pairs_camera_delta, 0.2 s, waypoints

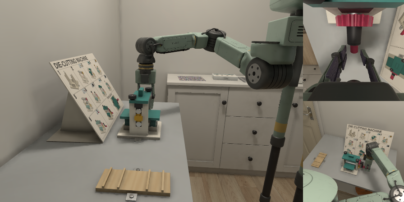R -26 10 946, -2 96 28, -100 -4 8, 40. Base. Camera 1118, 2 -96 -28

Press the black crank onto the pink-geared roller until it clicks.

position x=+3 y=-30 z=+15 rotation rx=+0.0 ry=-0.1 rz=+0.0 grip=+40 | base forward=+0 left=+0 turn_left=+0.0
